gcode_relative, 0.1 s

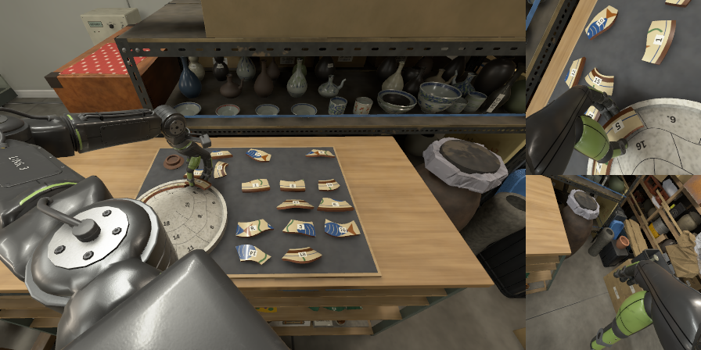R 332 -352 363, 0 0 -100, 100 0 0, 96, tips 15 -12 123, 21 106 124, 4 106 125, -13 107 122, -28 104 102. L 272 552 64, -37 -14 -92, -88 -27 40, 38, tips 16 -20 124, 24 -73 125, 6 -72 125, -11 -43 56, -22 -41 51. Base. Head 46 46. Camera 76 58 592, 49 50 -72, 71 -70 0

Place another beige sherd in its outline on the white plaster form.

T2 G91 G1 X-0.9 Y-0.1 Z-1.3 A0.0 B0.3 C-0.1 S23.3
